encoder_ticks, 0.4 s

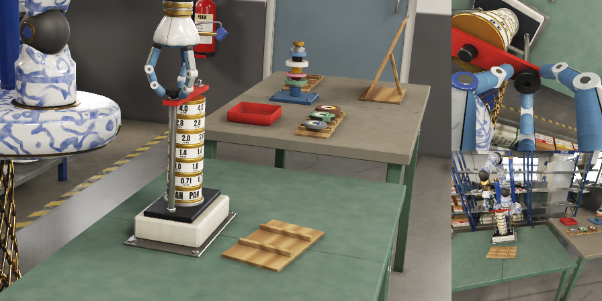R joints 35 12 -2 112 0 57 74, 371 -241 1074, -1 0 -100, -37 -93 1, 38, tips 0 -27 147, 23 14 147, -23 13 147. Torso joints 590. Base. Camera 427 -1747 1384, 3 96 -28, 100 -2 4
2450,2181,2020,3317,2048,2696,2888,38,0,-27,147,23,14,147,-23,13,147,590,0,0,2048

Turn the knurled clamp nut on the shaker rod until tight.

2508,2181,2084,3318,2035,2694,2276,38,0,-27,147,23,13,146,-23,13,147,590,0,0,2048
